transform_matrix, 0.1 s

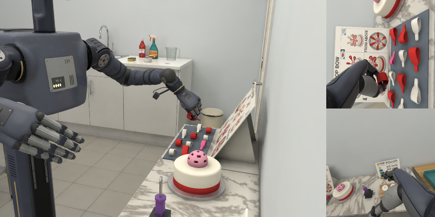R 480 -342 321, 7 76 -64, 100 -9 0, 96, tips 15 -12 123, 21 106 124, 4 106 125, -13 107 122, -28 104 102. L 423 481 120, 13 54 -83, -90 42 13, 1, tips 15 -35 125, 16 -57 126, 6 -44 69, -10 -41 62, -21 -40 56. Base. Camera 928 -715 545, -47 84 -29, 87 49 2
right matrix: 0.059 0.996 0.071 0.480 0.639 -0.092 0.763 -0.342 0.767 0.000 -0.642 0.321; gripper: 0.096; thumb: 0.015 -0.012 0.123; index: 0.021 0.106 0.124; middle: 0.004 0.106 0.125; ring: -0.013 0.107 0.122; little: -0.028 0.104 0.102
left matrix: -0.415 -0.900 0.132 0.423 -0.731 0.416 0.540 0.481 -0.542 0.128 -0.831 0.120; gripper: 0.001; thumb: 0.015 -0.035 0.125; index: 0.016 -0.057 0.126; middle: 0.006 -0.044 0.069; ring: -0.010 -0.041 0.062; little: -0.021 -0.040 0.056
base: 0.000 0.000 0.000

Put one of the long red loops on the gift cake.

right matrix: 0.059 0.996 0.071 0.480 0.639 -0.092 0.764 -0.342 0.767 0.000 -0.642 0.321
left matrix: -0.584 -0.774 0.247 0.445 -0.639 0.625 0.448 0.429 -0.501 0.104 -0.859 0.131; gripper: 0.000; thumb: 0.015 -0.039 0.124; index: 0.017 -0.053 0.125; middle: 0.006 -0.044 0.070; ring: -0.010 -0.041 0.063; little: -0.021 -0.039 0.056
